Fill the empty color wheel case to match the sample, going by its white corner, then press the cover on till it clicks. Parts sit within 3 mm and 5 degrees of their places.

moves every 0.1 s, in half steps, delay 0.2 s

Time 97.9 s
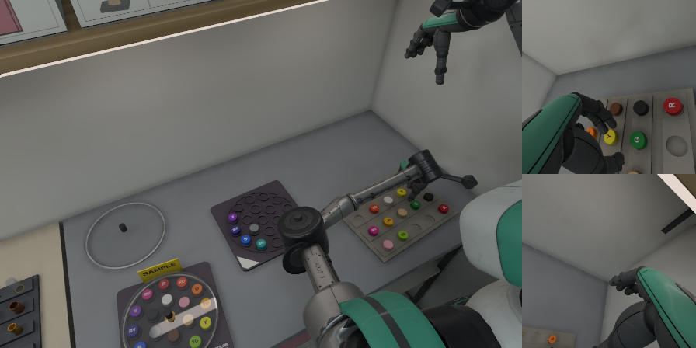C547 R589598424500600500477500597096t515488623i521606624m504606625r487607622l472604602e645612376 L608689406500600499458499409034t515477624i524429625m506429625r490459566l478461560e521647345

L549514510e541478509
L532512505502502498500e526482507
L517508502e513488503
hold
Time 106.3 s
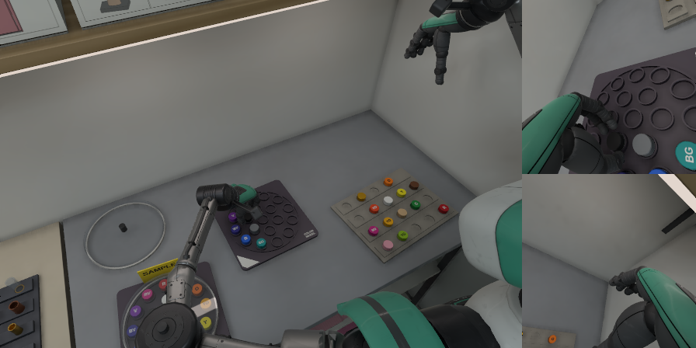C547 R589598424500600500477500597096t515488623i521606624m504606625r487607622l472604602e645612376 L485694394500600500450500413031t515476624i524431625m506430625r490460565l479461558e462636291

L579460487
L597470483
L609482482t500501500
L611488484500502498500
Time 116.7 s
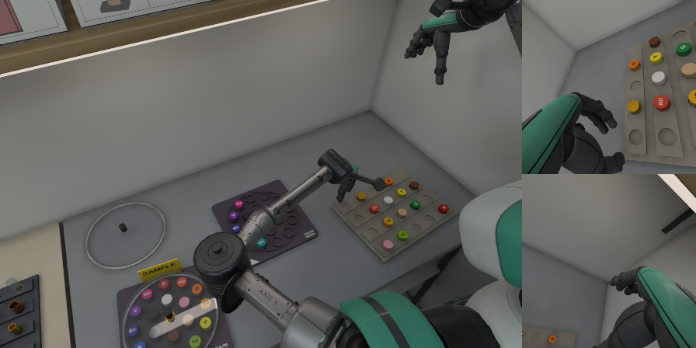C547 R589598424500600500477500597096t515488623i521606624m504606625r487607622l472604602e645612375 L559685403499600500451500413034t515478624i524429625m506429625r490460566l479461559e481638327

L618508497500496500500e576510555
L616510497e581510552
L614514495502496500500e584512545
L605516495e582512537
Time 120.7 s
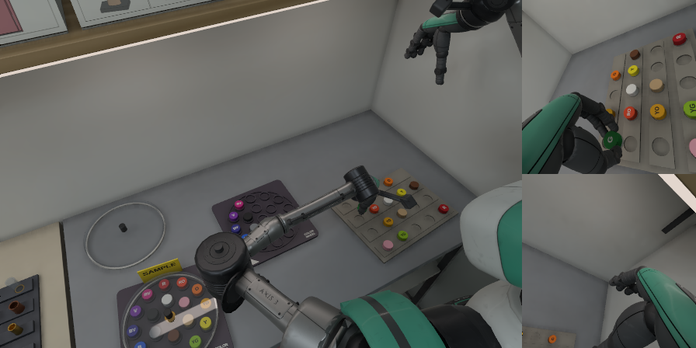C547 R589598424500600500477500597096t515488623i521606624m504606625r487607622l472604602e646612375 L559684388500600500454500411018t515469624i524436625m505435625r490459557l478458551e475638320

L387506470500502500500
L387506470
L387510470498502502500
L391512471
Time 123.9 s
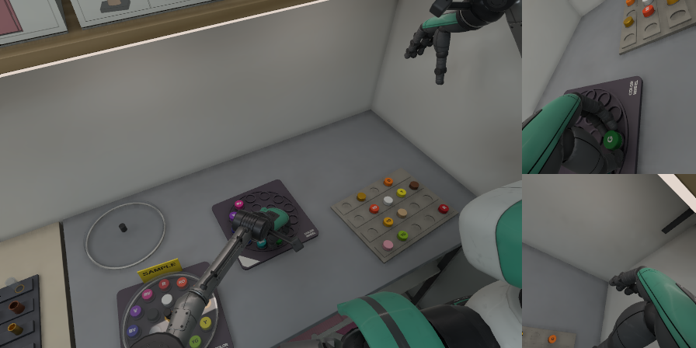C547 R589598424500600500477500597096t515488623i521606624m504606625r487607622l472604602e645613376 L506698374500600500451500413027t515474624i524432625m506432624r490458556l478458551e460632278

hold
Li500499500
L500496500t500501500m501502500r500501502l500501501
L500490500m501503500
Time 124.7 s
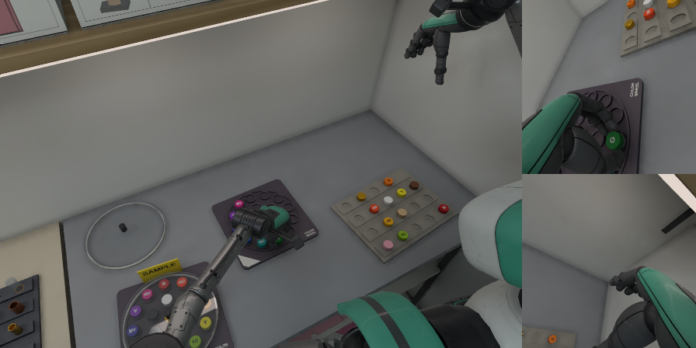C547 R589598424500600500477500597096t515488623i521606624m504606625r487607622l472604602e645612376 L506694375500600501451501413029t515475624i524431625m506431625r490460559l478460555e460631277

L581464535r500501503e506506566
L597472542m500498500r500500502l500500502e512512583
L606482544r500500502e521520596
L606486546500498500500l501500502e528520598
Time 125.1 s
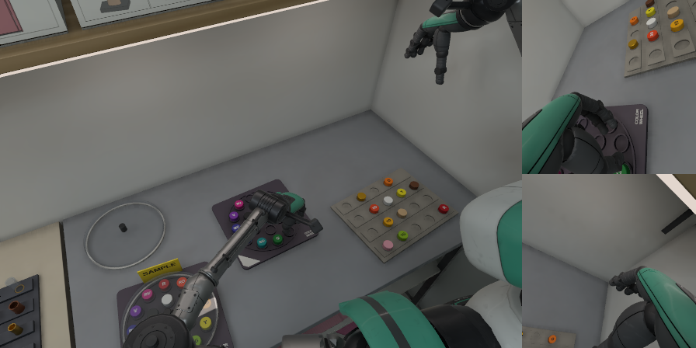C547 R589598424500600500477500597096t515488623i521606624m504606625r487607622l472604602e646612375 L521686380500600500451500413034t515478624i524429625m506429625r490461564l478460557e461632289

L606490546r500500501e536518599
L608494544l501501502e544516599
L606494544502498500500l500501501
L606498544
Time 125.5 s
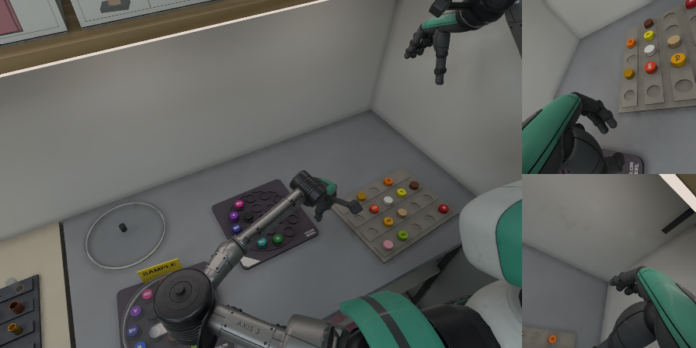C547 R589598424500600500477500597096t515488623i521606624m504606625r487607622l472604602e645612376 L542684390500600500452500412034t515478624i524429625m506429625r490460566l479460559e468636310

L606498546502498500500
L608502546
L606504544502498500500e582504576
L606506544l501500500e587502569
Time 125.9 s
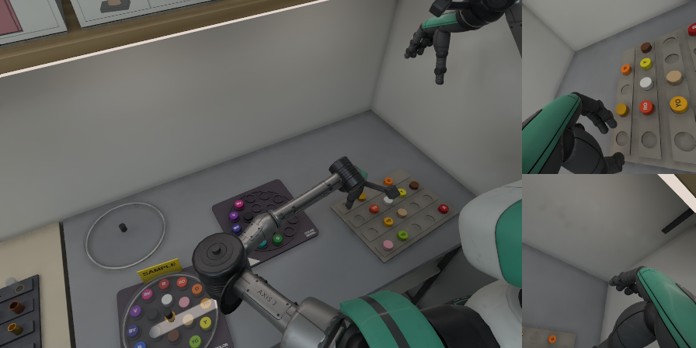C547 R589598424500600500477500597096t515488623i521606624m504606625r487607622l472604602e645612376 L564684399500600500453500412034t515478624i524429625m506429625r490460566l478461559e482639328

L606506546502498500500e592502564
L606510544e596506557
L604512545500498500500e601504548
L602512545e605504538
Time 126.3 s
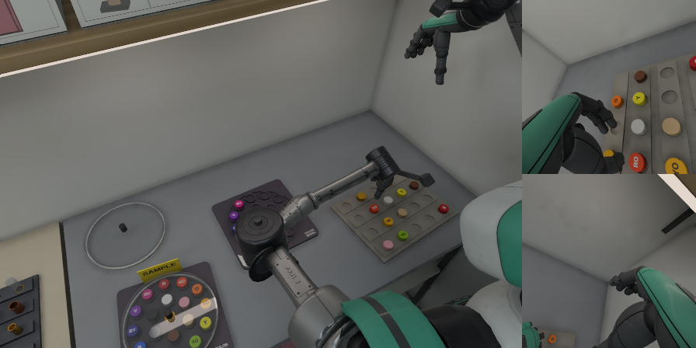C547 R589598424500600500477500597096t515488623i521606624m504606625r487607622l472604602e645613376 L585686407499600500454500411034t515478624i524429625m506429625r490460566l479461559e501640341

L595516541e601504529
L583518535e590504519
L566520529502498498500e576504512
L552520523
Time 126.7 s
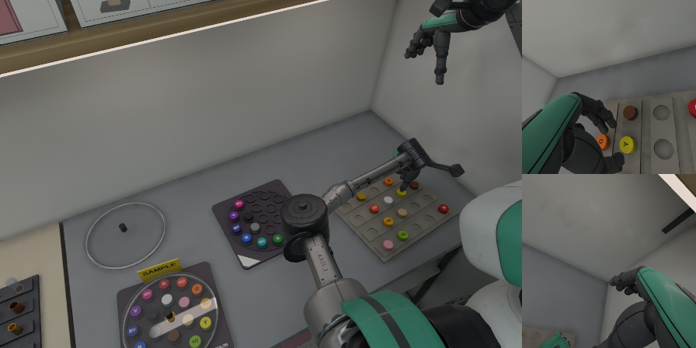C547 R589598424500600500477500597096t515488623i521606624m504606625r487607622l472604602e645612376 L605689416499600499455499411034t515478624i524429625m506429625r490460566l479461559e521640348

L534516517
L521512510502500500500
hold
L502502502
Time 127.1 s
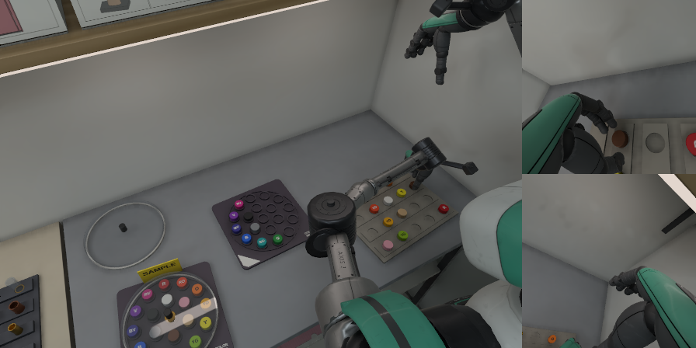C547 R589598424500600500477500597096t515488623i521606624m504606625r487607622l472604602e646612375 L613692419500600500455500410034t515478624i524429625m506429625r490460566l479461559e532641348

hold
hold
hold
hold
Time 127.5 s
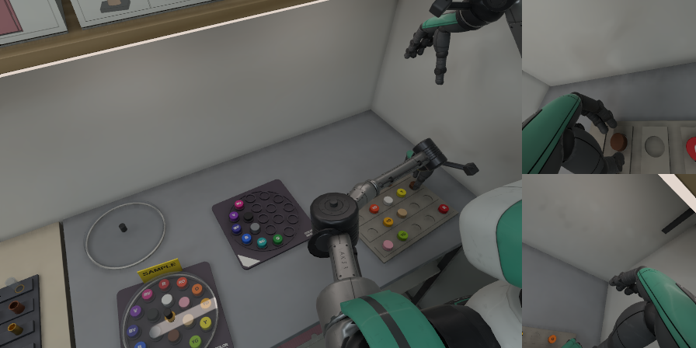C547 R589598424500600500477500597096t515488623i521606624m504606625r487607622l472604602e646612375 L613692419500600500455500410034t515478624i524429625m506429625r490460566l479461559e532641348

hold
L498498498
hold
hold
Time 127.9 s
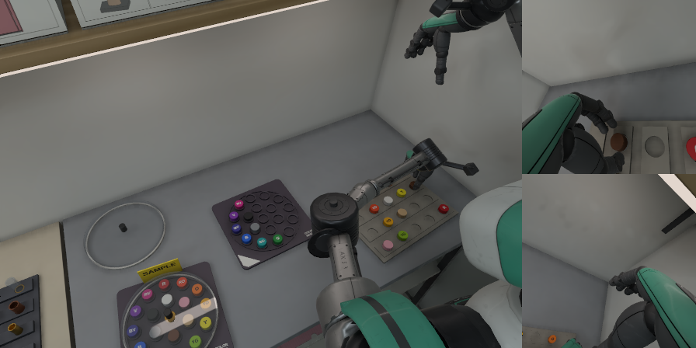C547 R589598424500600500477500597096t515488623i521606624m504606625r487607622l472604602e646612376 L613692419500600500455500410034t515478624i524429625m506429625r490460566l479461559e532641348

hold
L501514504
L501526506
L503528503
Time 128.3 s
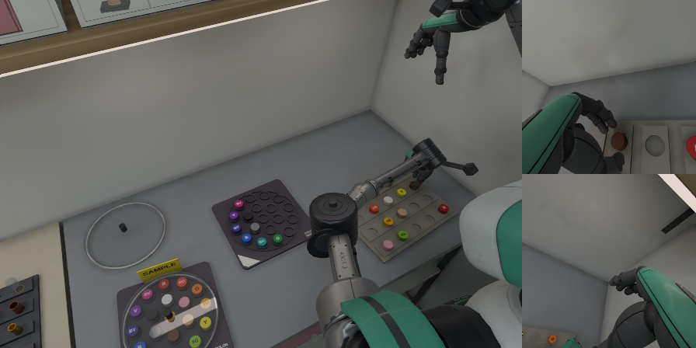C547 R589598424500600500477500597096t515488623i521606624m504606625r487607622l472604602e646612376 L613693420500600500455500410034t515478624i524429625m506429625r490460566l479461559e532641348

L502518502t500499500i499502500m500502500
L500510500t500493500i499504500m500508500
L498504498t500491500i500504500m500504500
Lt500495500i500504500m500505500
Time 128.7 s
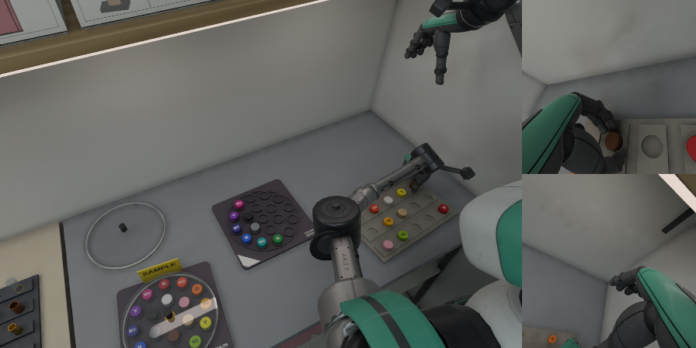C547 R589598424500600500477500597096t515488623i521606624m504606625r487607622l472604602e646612376 L614697420500600500455500410030t515476624i524431625m506431625r490460566l479461559e533643348

Lt500498500i500504500m500504500
L500500500t500503500i500504500m500500501
Lt500499500i500501500m500501500
Lt501491498i499502499m500504498r500499498l500500499
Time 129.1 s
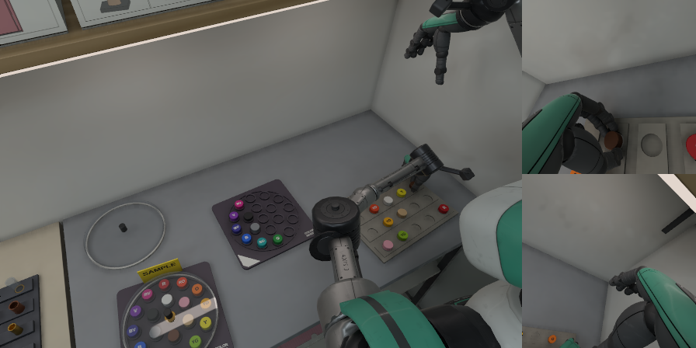C547 R589598424500600500477500597096t515488623i521606624m504606625r487607622l472604602e646612376 L613697420500600500455500410022t515472624i524435625m506435626r490460566l479461559e533643348

L500496500t501488497i499504498m500506497r500500497l500500497
L498480498t501491498i499503499m500504498
L493462497t500491498i500505499m500505498r500500497l501500497
L471454490r500500497
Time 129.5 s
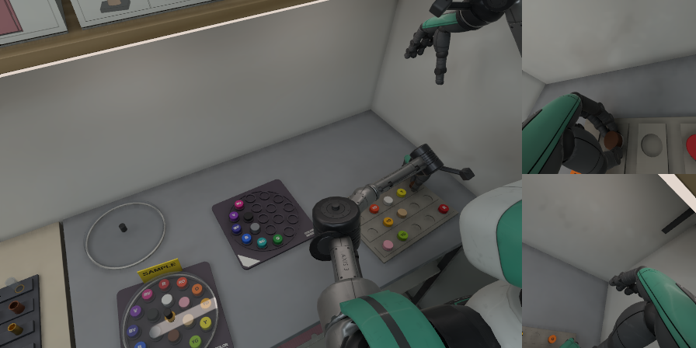C547 R589598424500600500477500597096t515488623i521606624m504606625r487607622l472604602e646612375 L613696420500600500455500410020t515470624i523436625m506436625r490460563l479461557e533643348

L444454479t500490498m500506498l501499498e430482499
L414462472t501489497i499506499r500500497l500500498e402484491
L399472467t501487496i499506498m499507497l500500498
L390482465498502500500t501485496i499507498m499508497r500499497l500500498
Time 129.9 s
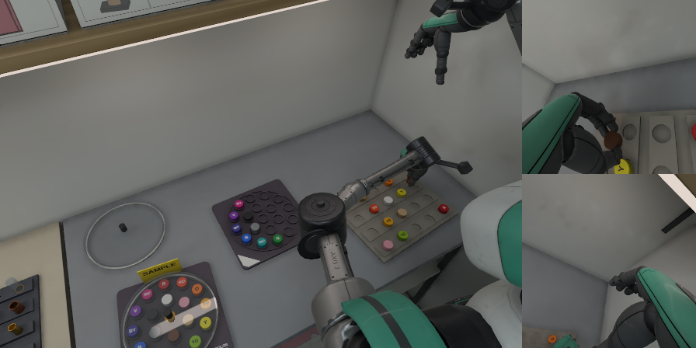C547 R589598424500600500477500597096t515488623i521606624m504606625r487607622l472604602e646612375 L603688417500600501456501410019t515470624i524436625m507436625r490460560l479460554e520640347

L389486463t501485495l500499498
L389488461e396494453
L389492461500502500500r499499499l500499499e400492446
L387496461
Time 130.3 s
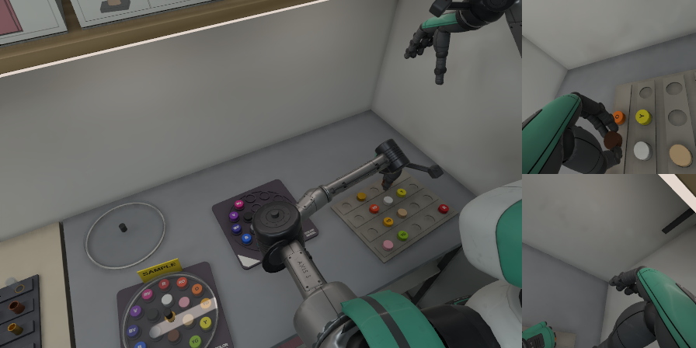C547 R589598424500600500477500597096t515488623i521606624m504606625r487607622l472604602e646612376 L582685410500600500455501411019t515469624i524436625m506436625r490459557l479459552e499639340

L386498464498502500500
L387500463498502500500i498508498r500498499l500499499
L389500463498504500500
L389504461e433486418
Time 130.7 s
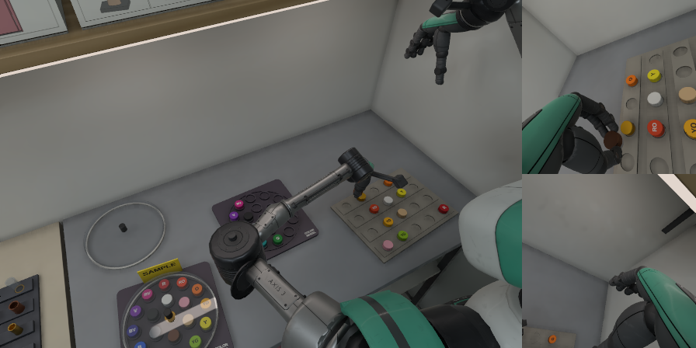C547 R589598424500600500477500597096t515488623i521606624m504606625r487607622l472604602e645612376 L559684403501600501454501411019t515469624i524436625m506436625r490458557l478459551e481639326

L387504463
L387506463498502502500t501488497i499506498m500507498
L389508463t500491498i499505499m500505499
L391510462500502500500i499505498
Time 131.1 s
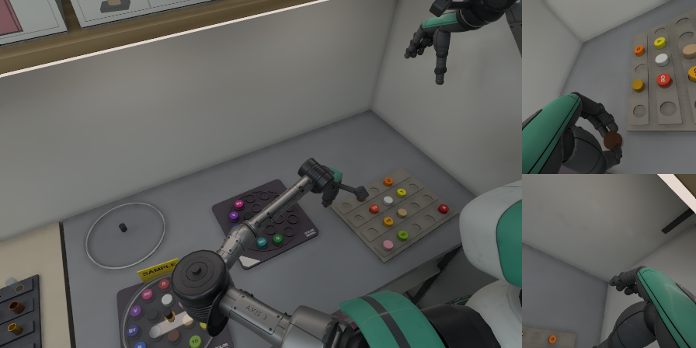C547 R589598424500600500477500597096t515488623i521606624m504606625r487607622l472604602e646612375 L536685395500600500452500412019t515469624i523436625m506436625r490457556l478458551e468636309

L391514462t500490497
L400516465500502500500
L412518470498502500500
L427518477
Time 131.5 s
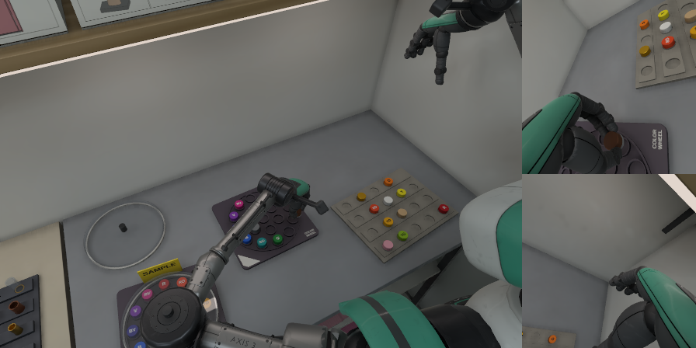C547 R589598424500600500477500597096t515488623i521606624m504606625r487607622l472604602e646612376 L515688388500600501451501413019t514470624i523436625m506436625r490457556l478458551e462634293

L443516482
L462514488
L477510491
L489506496
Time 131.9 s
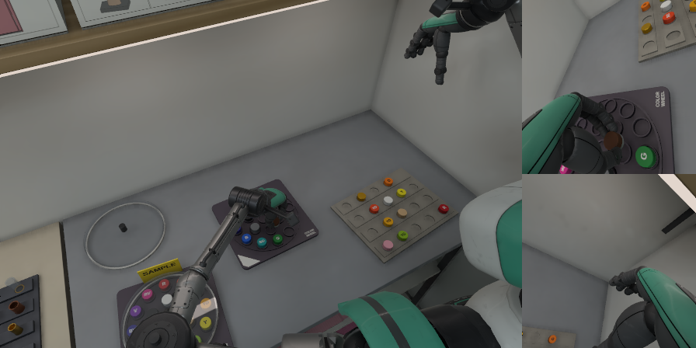C547 R589598424500600500477500597096t515488623i521606624m504606625r487607622l472604602e646612376 L503691384500600500451500413019t514470624i523436625m506436625r490457556l478458551e461633285

hold
L500500500500502500500
hold
hold
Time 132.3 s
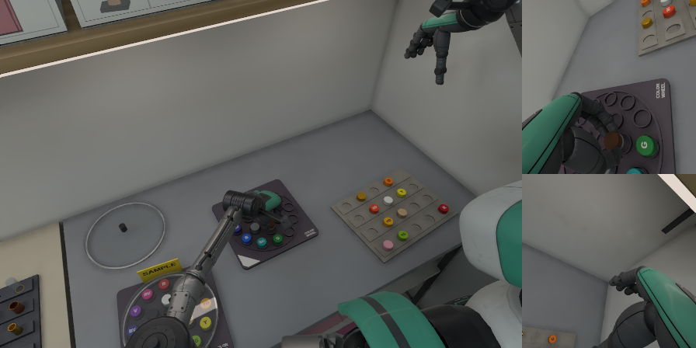C547 R589598424500600500477500597096t515488623i521606624m504606625r487607622l472604602e646612376 L501692384500600500451500413019t514470624i523436625m506436625r490457556l478458551e460633284

hold
L503512503
L503522505
L503526503
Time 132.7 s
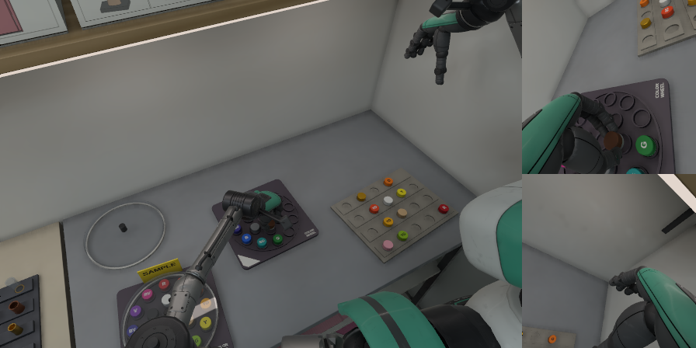C547 R589598424500600500477500597096t515488623i521606624m504606625r487607622l472604602e646612375 L501692384500600500450500413019t514470624i523436625m506436625r490457556l478458551e461633285

L502520502
L500514500
L500510500
Lt501488497m500505498
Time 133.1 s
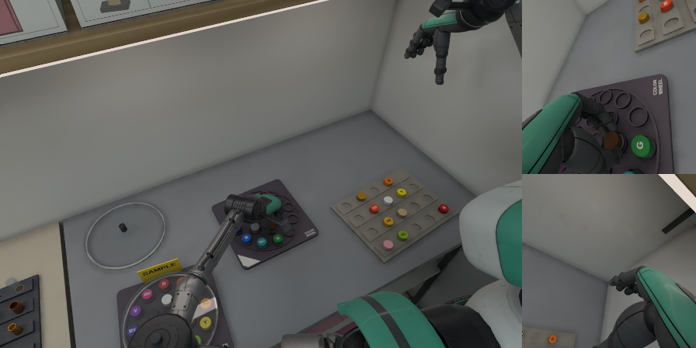C547 R589598424500600500477500597096t515488623i521606624m504606625r487607622l472604602e646612375 L502697385500600500450500413019t514470624i523437625m506436625r490457556l478458551e461635286

L500506500t501490497i500504499e498492502
L500502500t500497500i500501500m500501500e498490502
Lt500501500i500499500m500499500e500498500
Lt500501500i500499500m500498501
